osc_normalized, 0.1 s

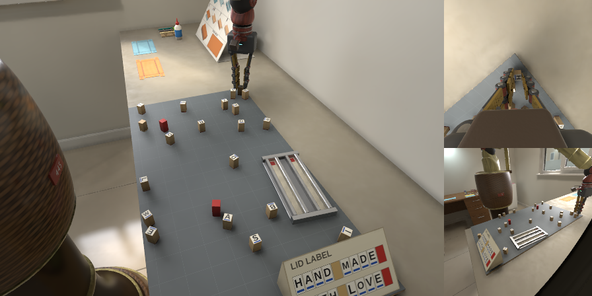R 683 474 56, 0 -1 -100, 87 -50 0, 18. Camera 443 -407 522, 14 75 -65, 98 -20 -2

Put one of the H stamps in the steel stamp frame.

[0.000, 0.003, 0.024, 0.000, 0.000, 0.000, 0.79]
